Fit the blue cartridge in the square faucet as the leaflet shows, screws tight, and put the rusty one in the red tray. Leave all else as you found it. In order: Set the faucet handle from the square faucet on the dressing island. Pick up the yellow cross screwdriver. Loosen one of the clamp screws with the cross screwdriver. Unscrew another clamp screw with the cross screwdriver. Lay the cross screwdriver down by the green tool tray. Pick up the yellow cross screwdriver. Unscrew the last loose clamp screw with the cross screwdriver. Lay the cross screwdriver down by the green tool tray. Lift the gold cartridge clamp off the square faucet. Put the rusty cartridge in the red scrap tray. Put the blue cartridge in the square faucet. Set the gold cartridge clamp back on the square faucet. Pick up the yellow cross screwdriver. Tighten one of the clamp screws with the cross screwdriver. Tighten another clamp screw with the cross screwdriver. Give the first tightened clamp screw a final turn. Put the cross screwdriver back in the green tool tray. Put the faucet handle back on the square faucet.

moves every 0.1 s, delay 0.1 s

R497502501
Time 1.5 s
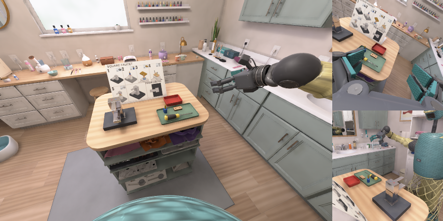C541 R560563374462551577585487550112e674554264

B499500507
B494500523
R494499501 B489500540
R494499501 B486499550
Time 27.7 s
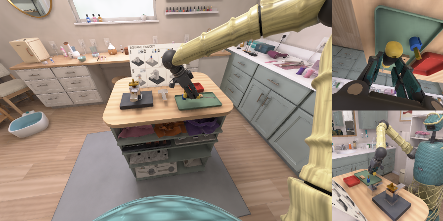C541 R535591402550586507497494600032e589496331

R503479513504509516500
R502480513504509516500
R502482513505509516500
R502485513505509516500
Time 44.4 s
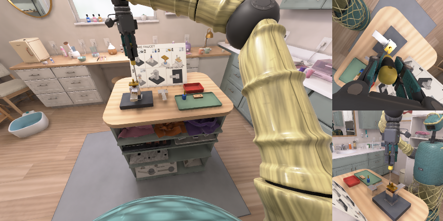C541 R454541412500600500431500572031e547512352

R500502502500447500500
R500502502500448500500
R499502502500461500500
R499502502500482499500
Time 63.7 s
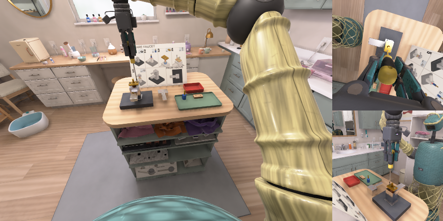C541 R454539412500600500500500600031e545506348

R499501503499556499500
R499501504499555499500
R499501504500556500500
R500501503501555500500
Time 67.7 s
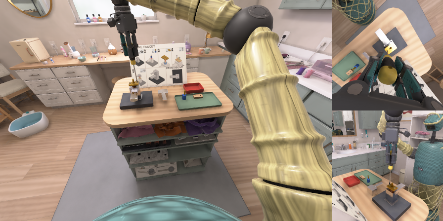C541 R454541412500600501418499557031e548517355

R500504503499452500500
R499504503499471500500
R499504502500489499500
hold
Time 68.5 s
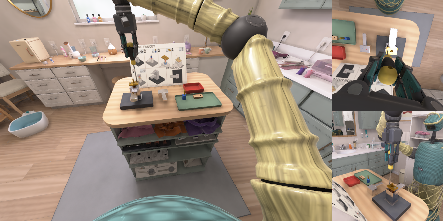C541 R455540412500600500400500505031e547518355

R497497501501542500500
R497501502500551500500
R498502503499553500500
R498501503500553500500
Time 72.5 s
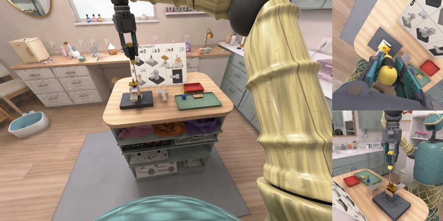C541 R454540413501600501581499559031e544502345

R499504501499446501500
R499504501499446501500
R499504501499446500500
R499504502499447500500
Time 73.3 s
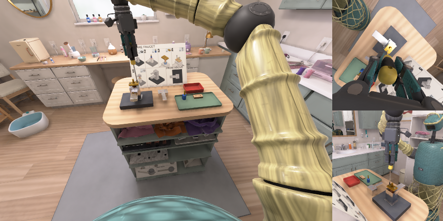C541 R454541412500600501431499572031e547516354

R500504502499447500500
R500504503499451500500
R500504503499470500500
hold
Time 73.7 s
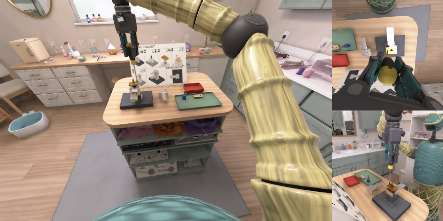C541 R455541412499600500400499508031e548520357

hold
R498504502500500499500
R498503502
R498499502e525494496
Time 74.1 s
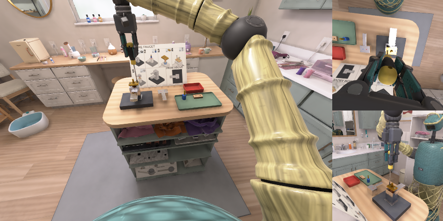C541 R455541412499600500400499505031e548520357

R499496502500505499500e524489493
R498496502500524499500e524487492
R497498502500543500500e526487492
R497501503500551500500
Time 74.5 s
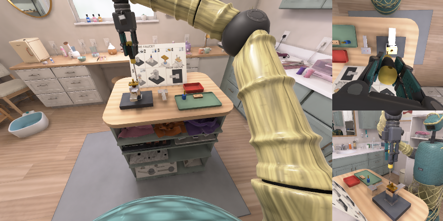C541 R454539412500600500404500529031e546515354

R498502503500553500500
R498501502500553500500
R498500502500554500500
R498500503500554500500
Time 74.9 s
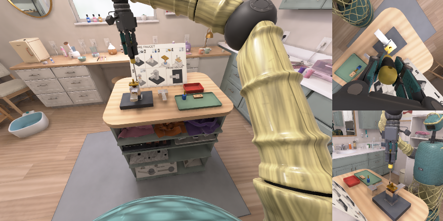C541 R454539412500600500444500583031e546511351

R498501503500553500500
R499502503500553500500
R499501503500554500500
R499501503500556500500
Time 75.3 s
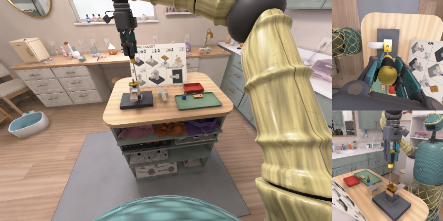C541 R454539413500600500531500595031e545504347

R498501503500556500500
R499501503499556499500
R499501503499556500500
R499501503500555500500
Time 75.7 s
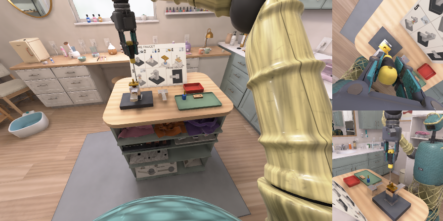C541 R454539413500600500591500540031e542498342

R500501502500555499500e518479481
R500500502500556499500
R500500502500556499500
R500501502500555499500
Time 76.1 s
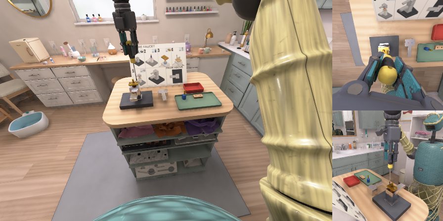C541 R455538413500600500591500459031e538490335

R500501502500555499500
R500501502500556499500
R499501501500555500500
R499501501500548500500e519485487
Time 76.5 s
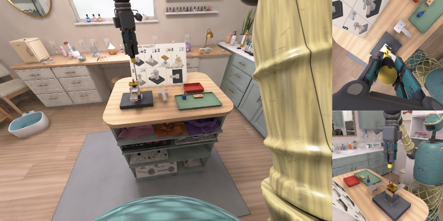C541 R455538413500600500532500405031e532484329

R500501501500538499500e527493496
R499504502500523499500
R499509503
R499508502500495500500
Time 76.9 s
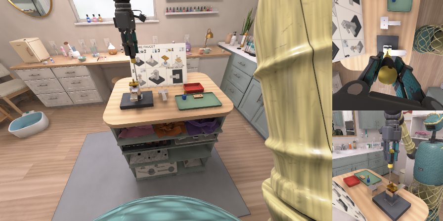C541 R455539413500600500485500401031e532484328

R498505502500483500500
R498503503500469500500
R498503504500455500500
R498503504500447501500
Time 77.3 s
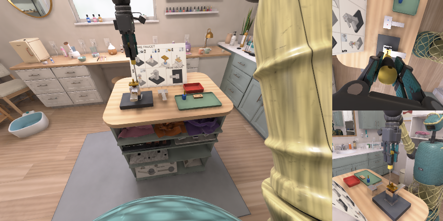C541 R455540413500600500518500402031e536488333

R498503503500445501500
R498503503500444501500
R497503503499444501500
R497503502499445501500
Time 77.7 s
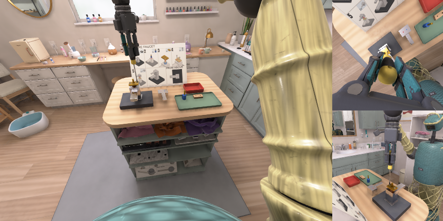C541 R455540413500600501578500438031e540493338

R497503502499446501500
R498503501499448501500e534509507
R498503501499452501500
R498503501499451500500
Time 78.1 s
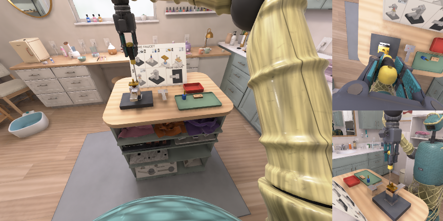C541 R454540413500600501599500512031e542498342

R498503502499448500500
R498504502499446500500
R499504501499445501500
R499504501499445501500
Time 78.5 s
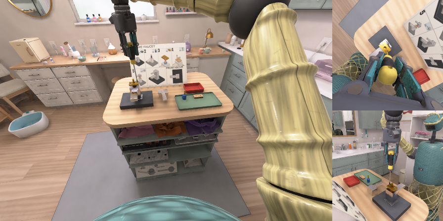C541 R454540413500600501564499577031e545504347

R499504502499445500500
R499504502499445500500
R499504501500446500500
R499504501500446500500
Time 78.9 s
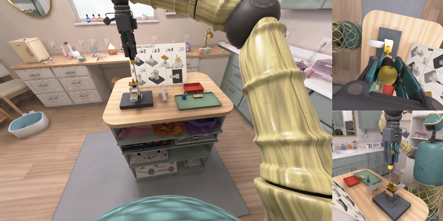C541 R454540412500600500478500597031e547512352

R500504502499445500500
R500504503499445500500
R500504502499447500500
R500504502500447500500
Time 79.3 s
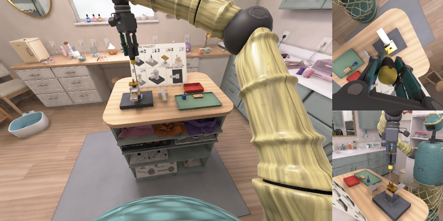C541 R454540412500600500420499559031e548516354

R499504502500448500500
R499504503500452499500
R499504503500472499500
R499504503500490500500
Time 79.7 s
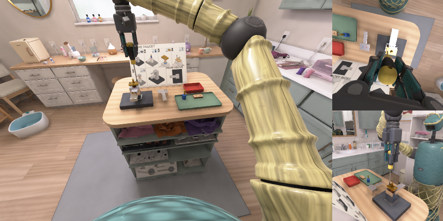C541 R455540412500600500402500483031e548521357

hold
hold
R498499503500500499500e524494496
R497493501500501499500e523488493
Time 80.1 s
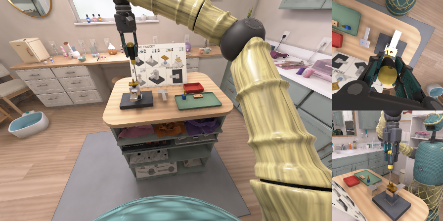C541 R455540412499600500402499479031e548521357

R495490495500508499500e523487492
R491492489500516499500
R486497491500519500500
R482500495500520500500
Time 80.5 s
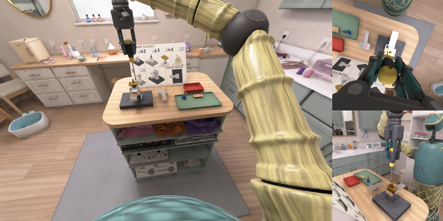C541 R453536409500600500400500495031e545516354

R482502502499520500500
R484502508500522500500
R490502509500534500500
R494501505500547500500
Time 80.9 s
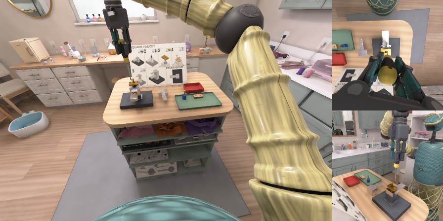C541 R446536409500600500404500528031e539514353

R497500503500553500500
R497501502500553500500
R497502503500555500500
R497502503500555500500
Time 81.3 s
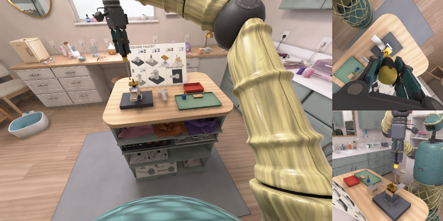C541 R445536410500600500452500588031e537508349

R497501503500554500500
R497501503500554499500
R497501504499555499500
R498501504500554500500
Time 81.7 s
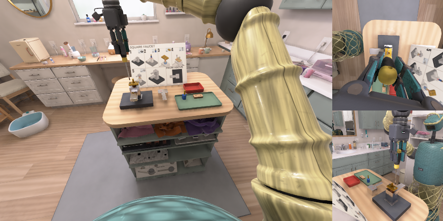C541 R445536410500600500532500595031e535503345

R499501504500554500500
R499500503500554500500
R499501504500554500500e520478486
R498501504500555499500
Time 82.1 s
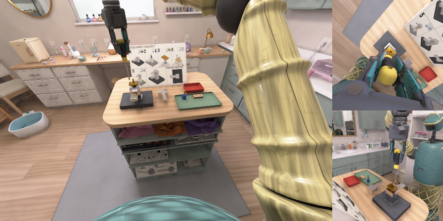C541 R445536411500600500591500542031e533497341

R498501503500555499500
R499501503500554499500
R500501503500554500500
R499501502500554500500
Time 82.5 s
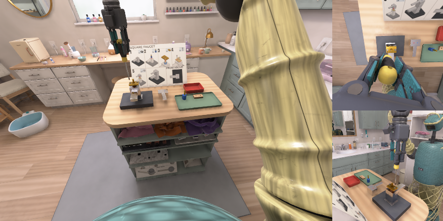C541 R445536411500600500593500463031e529491335

R499501502500554499500
R499501502500555499500
R498501502500555499500
R499501502500552499500
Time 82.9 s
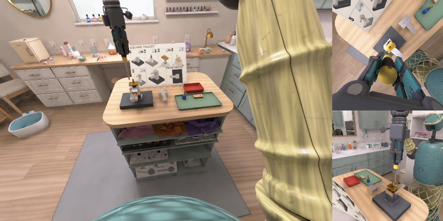C541 R445536411500600500545500411031e525487330

R499500503500541500500e519487490
R498501502500528500500e529494500
R499501503500515500500
hold
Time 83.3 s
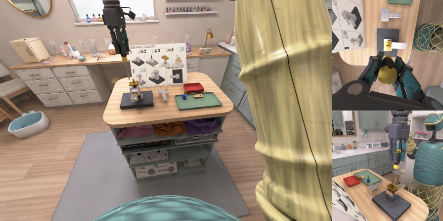C541 R445536411500600500483500402031e523485328

hold
hold
hold
hold
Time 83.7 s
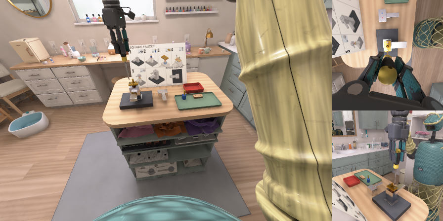C541 R445536411500600500481500402031e523485328

R499502503
hold
hold
hold
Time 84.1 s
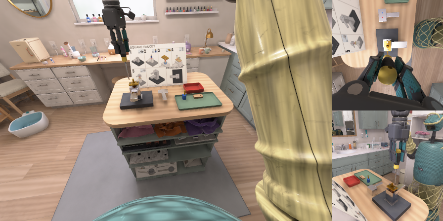C541 R445536411500600500481500402031e523486328

hold
hold
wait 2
R498507502
R499512502
